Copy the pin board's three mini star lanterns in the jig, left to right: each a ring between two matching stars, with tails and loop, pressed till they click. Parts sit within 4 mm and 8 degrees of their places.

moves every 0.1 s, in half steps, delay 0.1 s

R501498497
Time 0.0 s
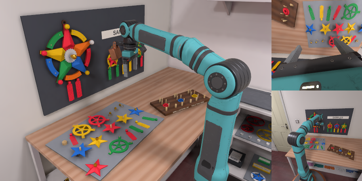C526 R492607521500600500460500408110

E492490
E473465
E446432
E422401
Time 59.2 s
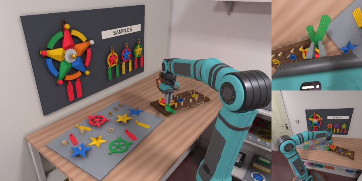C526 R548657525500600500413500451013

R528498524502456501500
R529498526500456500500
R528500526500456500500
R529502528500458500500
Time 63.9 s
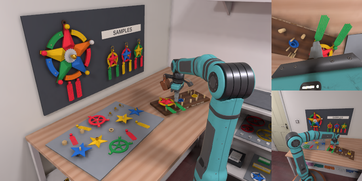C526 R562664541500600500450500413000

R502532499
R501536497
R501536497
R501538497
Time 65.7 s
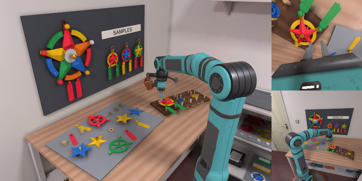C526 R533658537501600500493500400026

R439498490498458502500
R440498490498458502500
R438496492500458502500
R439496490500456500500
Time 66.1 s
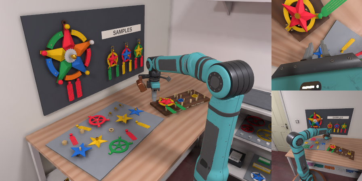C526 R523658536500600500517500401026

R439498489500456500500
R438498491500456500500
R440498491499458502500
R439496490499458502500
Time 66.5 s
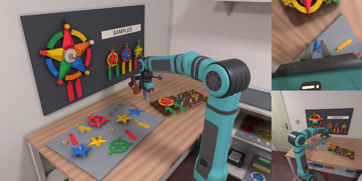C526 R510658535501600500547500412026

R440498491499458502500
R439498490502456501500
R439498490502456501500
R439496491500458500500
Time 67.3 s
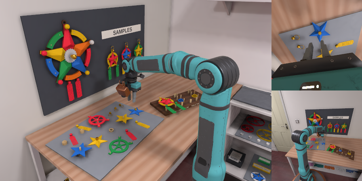C526 R488658532501600500586500449026

R439498489500458500500
R440498489501458502500
R439498491501458502500
R439502491501456502500
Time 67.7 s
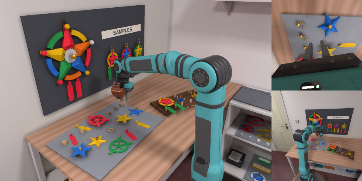C526 R478658531500600500596500471026

R439506491500458500500
R436512490500458500500
R434526490500462500500
R435536490500468500500
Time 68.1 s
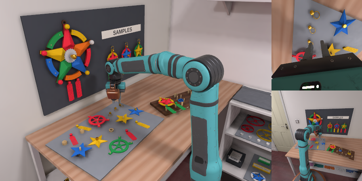C526 R466660530500600500600500498026

R450542491500478502500
R468542495
R488538495500496502500
R496532498
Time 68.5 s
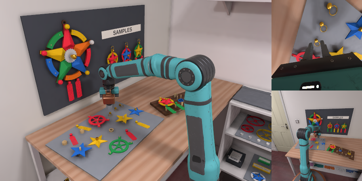C526 R458669529500600500600500508026

R500518498
R500506498
hold
hold
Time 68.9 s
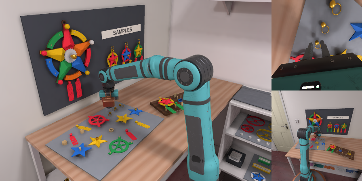C526 R458671529500600500600500508026

hold
R500506500
R498516502
R498524502
R500524500
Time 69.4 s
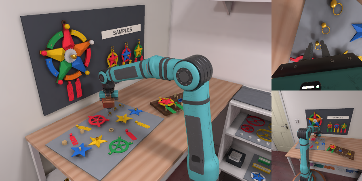C526 R458674529500600500600500508026

R502516498
R502508496
R500502496
hold
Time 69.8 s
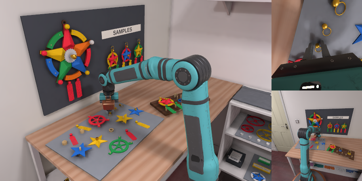C526 R458677529500600500600500508026

R500498498
R502498498500500500474
hold
R500496498
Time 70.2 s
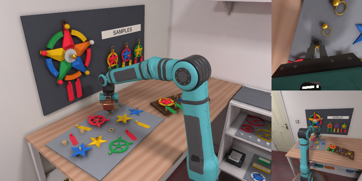C526 R458677529500600500600500508013

hold
hold
R502498498
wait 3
R500478498
R504456498
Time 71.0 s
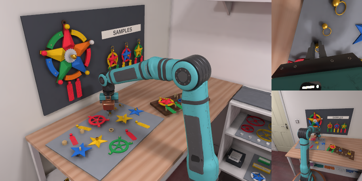C526 R458676529500600500600500508013

R516428503500504500500
R531416510500508500500
R545422515500520500500
R553444517500530500500
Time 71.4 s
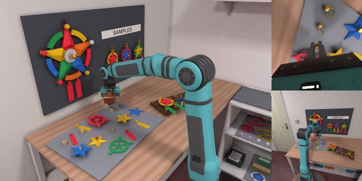C526 R464662531499600500600501500013

R552468517500538498500
R547480517500542498500
R542488514502544500500
R540490512502544500500
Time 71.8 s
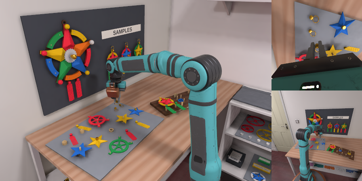C526 R471658534500600500597500477013

R540492511500544500500
R542494512500544500500
R542496514500544500500
R541496511502544499500
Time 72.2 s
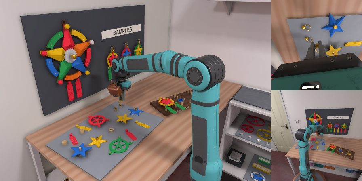C526 R479658537500600500587500451013

R539496512500544500500
R539498512500544500500
R541498514500544500500
R542498514501544499500
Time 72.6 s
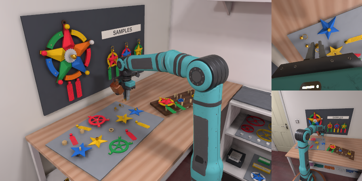C526 R486658540500600500570500428013

R540496514501544499500
R539496512500544500500
R541498512500544500500
R540498511500544500500
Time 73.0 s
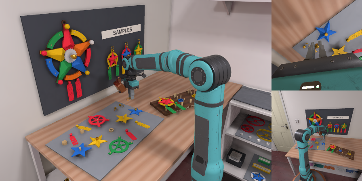C526 R493658542500600500547500412013

R541498513502544501500
R540496513502542501500
R540496512500542500500
R540498511501544498500
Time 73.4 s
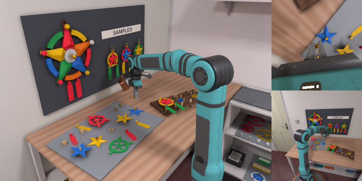C526 R500658545499600500521500402013

R540498513500544498500
R541498512500544500500
R539496513500544500500
R540498512500544500500
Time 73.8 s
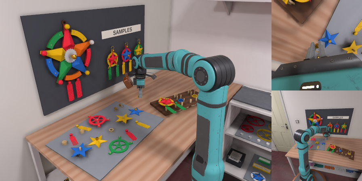C526 R508658548500600500489500401013

R541496513502544500500
R540498512502544500500
R540496514502544500500
R539498513500544500500
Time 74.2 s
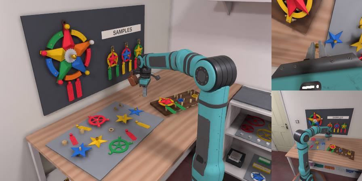C526 R515658550500600500465500406013

R541496512500544500500
R541498512500544500500
R541498512500544500500
R540498514500544500500
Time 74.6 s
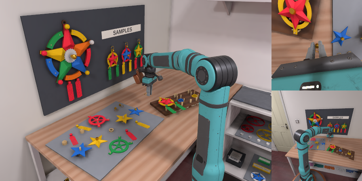C526 R522658553500600500440500420013

R541498514500544500500
R544498514502542499500
R550502515501542499500
R558504519501538498500
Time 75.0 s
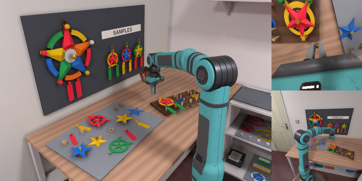C526 R530658556500600500420500440013

R557508518500528500500
R549510516500516500500
R533516511
R522520506
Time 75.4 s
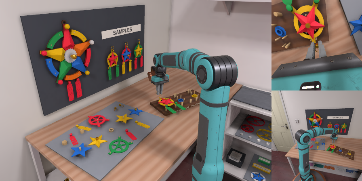C526 R539661560500600500413500451013

R511516501
R505506498
hold
hold
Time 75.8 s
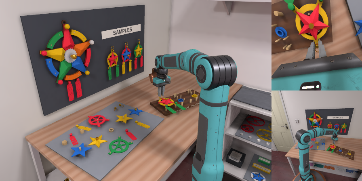C526 R540663560500600500413500451013

hold
R501502498500506500500
R501506498500510500500
R501510498500510500500
R501510498
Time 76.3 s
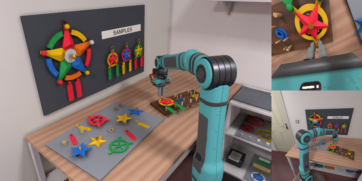C526 R540664560500600500411500455013

R501510498
R501508498
R502506496
R500502496
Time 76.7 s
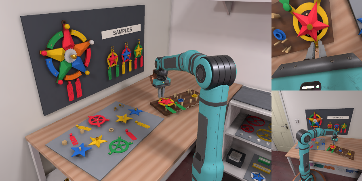C526 R540666560500600500410500455013

hold
hold
R501498498
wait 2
R501498498500500500510
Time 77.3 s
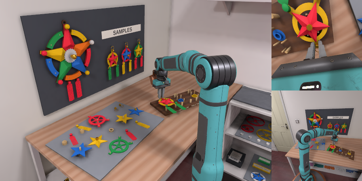C526 R540666560500600500410500455013

R501498498500500500507
hold
hold
R502488496
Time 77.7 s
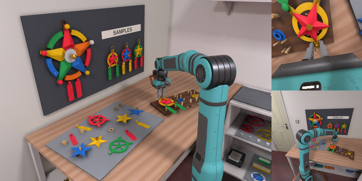C526 R540667560500600500410500455020

R502474496
R500470500
R497480505
R496494507
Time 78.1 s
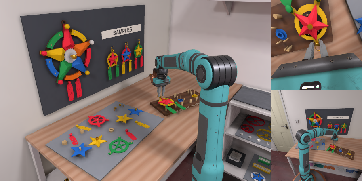C526 R540663561500600500410500455020

hold
hold
R499496497500500500480
hold
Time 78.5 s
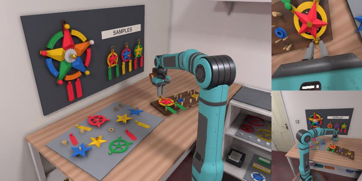C526 R540663561500600500410500455019

hold
hold
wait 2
R501510498
R501522498
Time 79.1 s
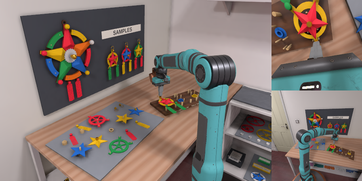C526 R540664561500600500410500455000

R501532498
R501536498
R502536496
hold
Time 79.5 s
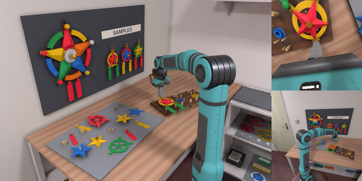C526 R539665561500600501410500455000

hold
R502516496
R498498495498500499526
R486474479
R466456456
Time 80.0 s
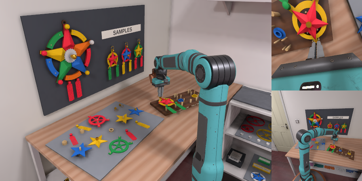C526 R538663560500600500410500456026

R443452430500502500500
R428468411500504500500
R420486405499508502500
R416494402499510502500
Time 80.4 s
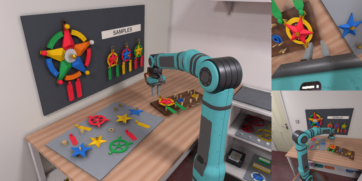C526 R525658544500600500409500458026

R416496401499512502500
R415498401500512500500
R416498401500512500500
R417498402499512502500
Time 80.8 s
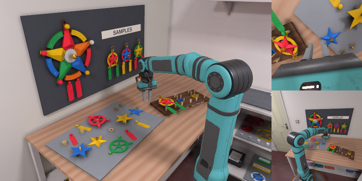C526 R511658529501600500407501464026

R416498400499514502500
R417496400499514502500
R415498400499514502500
R415498403499512502500
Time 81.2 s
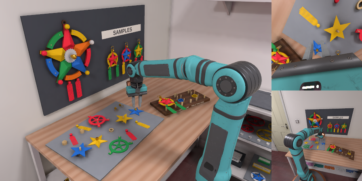C526 R496658511501600501404501472026

R415498403499512502500
R417498401498512501500
R415498401498514501500
R416498401498514502500
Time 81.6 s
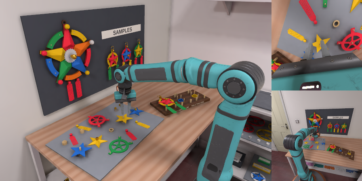C526 R478658491500600500402500481026

R416498401500514502500
R416496402500512502500
R414498401500512502500
R414498403498512500500
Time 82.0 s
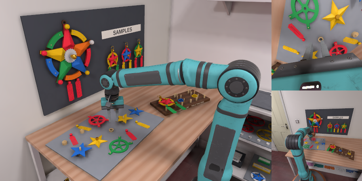C526 R465658476500600501401500488026

R415498403498514500500
R415498403498514502500
R415498401498512502500
R415500403498510502500
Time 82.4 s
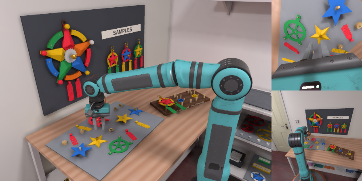C526 R449658458500600501400500496026

R421506409498508500500
R430512420
R447516438
R462520456500502502500
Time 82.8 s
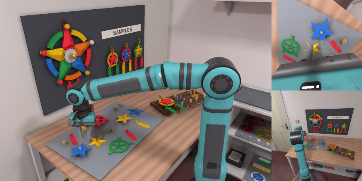C526 R436660443501600500400501500026

R478522476
R490526486
R496518496
hold
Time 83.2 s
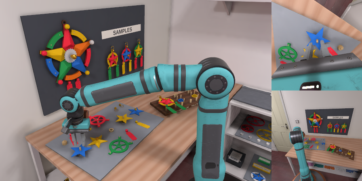C526 R433664440500600501400500501026

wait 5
R502498502
hold
hold
hold
R502508500
R502518502
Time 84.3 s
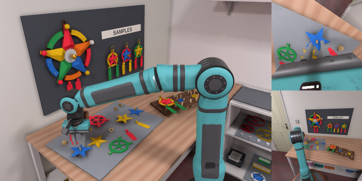C526 R433665440500600500400500501026

R502526502
R502526502
R502520500
hold
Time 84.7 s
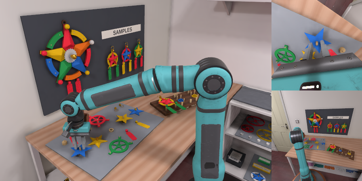C526 R433670440500600500400500501026

R502502500
hold
R502498500500500500474
hold
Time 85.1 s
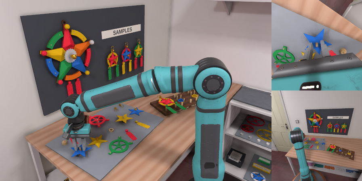C526 R433670440500600500400500501012

hold
hold
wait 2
R502478500
R504454502
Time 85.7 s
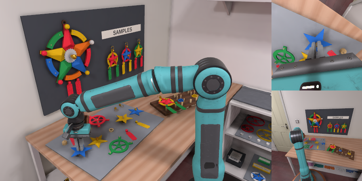C526 R433670440500600500400500501006

R518424514
R534410528
R560418550500498500500
R581438567500496500500
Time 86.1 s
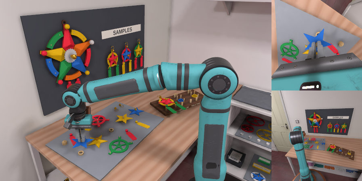C526 R438656445500600500400500500006

R594466582500494500500
R600484586500490500500
R601494587500488498500
R603498587502488498500
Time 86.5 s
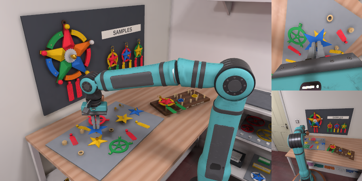C526 R456651460499600499400499495006

R604498587502488498500
R604500587502488500500
R603500587502486500500
R601500587502486500500
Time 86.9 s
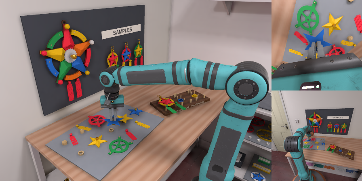C526 R474651476499600499401499487006

R602498588502488498500
R602500586502488498500
R603498587502488498500
R604498587502486498500
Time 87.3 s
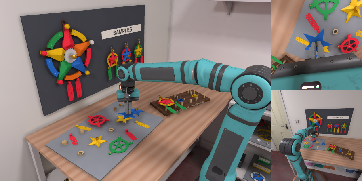C526 R493651492499600499402499479006

R602498589502486498500
R603500587502486499500
R601500588500488498500
R602500587501488498500
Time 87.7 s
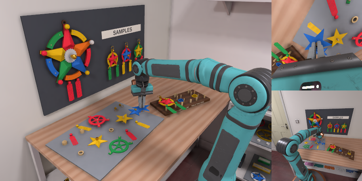C526 R513651509499600499404499471006

R603500589501488498500
R604500588503486499500
R603498588503486499500
R602498588503488499500
